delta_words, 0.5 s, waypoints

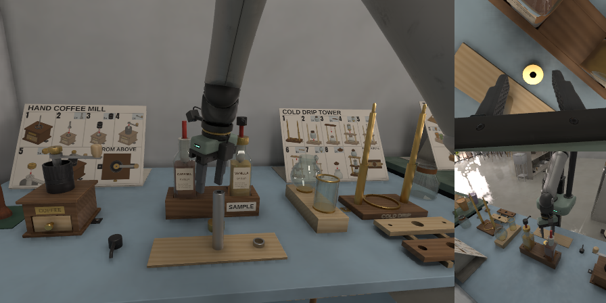R -36 221 556, -11 99 12, 63 -2 78, 54. Base. Camera 337, 1 25 97, 100 -3 0

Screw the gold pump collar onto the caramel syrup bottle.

R right 17 down 90 near 10 tipnear 7 ccw 1 tipright 7 B500500500
